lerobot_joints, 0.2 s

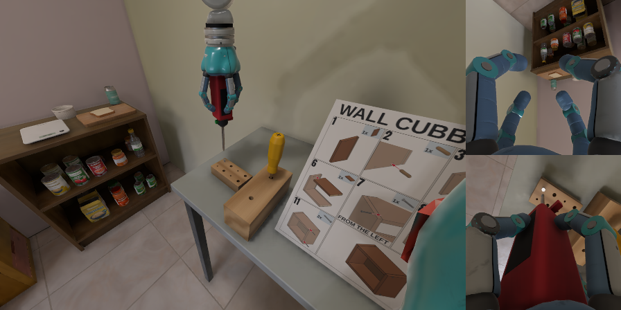R joints 83 61 -91 96 94 -71 -122, 486 -283 219, 2 -1 -100, -99 13 -2, 35, tips 0 -25 122, 23 0 123, 0 23 123, -25 0 123. L joints 53 78 -41 127 72 -69 -6, 465 274 344, 53 -23 -81, -23 88 -40, 46, tips 0 30 123, 30 0 123, 0 -30 123, -29 0 123. Torso joints 580. Base. Head -38 37. Camera 145 -53 369, 63 -49 -60, -61 -79 0
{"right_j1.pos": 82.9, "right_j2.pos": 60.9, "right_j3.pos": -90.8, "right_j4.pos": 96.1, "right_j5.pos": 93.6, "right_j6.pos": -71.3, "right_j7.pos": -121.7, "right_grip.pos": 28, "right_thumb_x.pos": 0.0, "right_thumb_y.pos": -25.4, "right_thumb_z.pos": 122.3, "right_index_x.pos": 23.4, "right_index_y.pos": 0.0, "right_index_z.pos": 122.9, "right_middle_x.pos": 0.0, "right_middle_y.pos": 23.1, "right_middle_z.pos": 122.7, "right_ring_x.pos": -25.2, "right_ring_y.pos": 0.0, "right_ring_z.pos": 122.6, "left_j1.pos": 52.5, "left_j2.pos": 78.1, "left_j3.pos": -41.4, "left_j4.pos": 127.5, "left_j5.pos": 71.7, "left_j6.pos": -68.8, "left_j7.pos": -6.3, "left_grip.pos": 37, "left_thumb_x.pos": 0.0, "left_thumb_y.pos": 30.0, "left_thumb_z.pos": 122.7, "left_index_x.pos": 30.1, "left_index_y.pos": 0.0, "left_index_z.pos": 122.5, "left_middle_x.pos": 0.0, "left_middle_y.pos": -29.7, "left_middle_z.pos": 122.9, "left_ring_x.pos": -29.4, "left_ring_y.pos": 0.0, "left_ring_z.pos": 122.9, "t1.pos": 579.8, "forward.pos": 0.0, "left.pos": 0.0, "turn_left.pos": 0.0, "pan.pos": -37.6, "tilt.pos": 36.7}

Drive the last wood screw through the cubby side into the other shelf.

{"right_j1.pos": 81.3, "right_j2.pos": 60.1, "right_j3.pos": -91.1, "right_j4.pos": 95.6, "right_j5.pos": 92.2, "right_j6.pos": -69.9, "right_j7.pos": -121.5, "right_grip.pos": 16, "right_thumb_x.pos": 0.0, "right_thumb_y.pos": 1.7, "right_thumb_z.pos": 107.2, "right_index_x.pos": -14.6, "right_index_y.pos": 0.0, "right_index_z.pos": 96.8, "right_middle_x.pos": 0.0, "right_middle_y.pos": -13.8, "right_middle_z.pos": 96.7, "right_ring_x.pos": 12.8, "right_ring_y.pos": 0.0, "right_ring_z.pos": 97.6, "left_j1.pos": 52.5, "left_j2.pos": 78.2, "left_j3.pos": -41.4, "left_j4.pos": 127.6, "left_j5.pos": 71.8, "left_j6.pos": -68.7, "left_j7.pos": -6.2, "left_grip.pos": 37, "left_thumb_x.pos": 0.0, "left_thumb_y.pos": 30.1, "left_thumb_z.pos": 122.8, "left_index_x.pos": 30.2, "left_index_y.pos": 0.0, "left_index_z.pos": 122.5, "left_middle_x.pos": 0.0, "left_middle_y.pos": -29.7, "left_middle_z.pos": 122.8, "left_ring_x.pos": -29.9, "left_ring_y.pos": 0.0, "left_ring_z.pos": 122.8, "t1.pos": 579.9, "forward.pos": 0.0, "left.pos": 0.0, "turn_left.pos": 0.0, "pan.pos": -37.5, "tilt.pos": 36.7}
